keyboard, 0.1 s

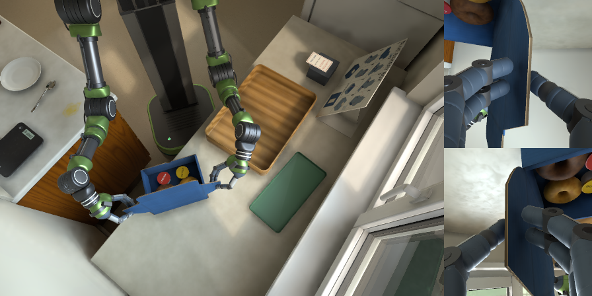R -386 1115 194, 61 79 1, -4 1 100, 10, tips 0 -14 145, 12 12 147, -12 14 147. L -56 1117 295, -70 57 -43, 53 0 -85, 11, tips 0 14 145, 12 -13 147, -12 -15 146. Base. Camera 2120, -3 93 37, 100 3 0

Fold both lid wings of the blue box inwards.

R> x8 index 0 -1 0 middle 0 -2 0 L> x7 index 0 1 0 middle 0 1 0
